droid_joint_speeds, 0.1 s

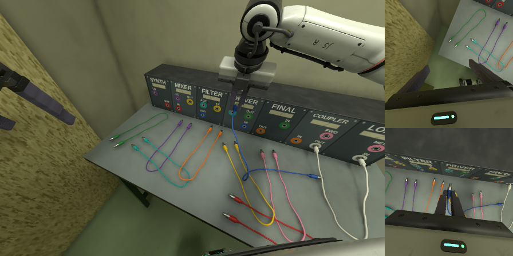R joints 103 41 -83 103 -95 103 -88, 502 -213 200, 25 -15 -96, -53 -85 0, 13. L joints 102 68 -67 113 96 -107 46, 431 331 260, 29 0 -96, 0 -100 0, 128. Torso joints 358. Base. Head -8 45. Camera 151 -11 470, 70 -9 -71, -13 -99 0

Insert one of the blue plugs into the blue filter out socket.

[-0.02, -0.26, -0.02, -0.16, -0.03, -0.01, 0.10, 1.00, -0.01, 0.02, 0.00, -0.01, 0.00, 0.01, -0.02, 0.00, 0.000, 0.000, 0.000, 0.00, 0.00, 0.00]
